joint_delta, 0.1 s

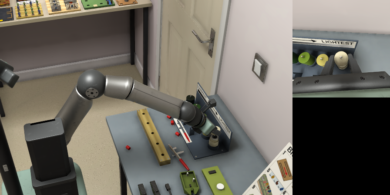R joints 106 24 4 97 41 23 -56, -48 -657 108, 13 -69 -71, -98 -18 0, 36. Torso joints 336. Base. Camera -1084 -27 1241, 74 -24 -63, -30 -95 1

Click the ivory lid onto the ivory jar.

R504502507503507490492497 B500500500
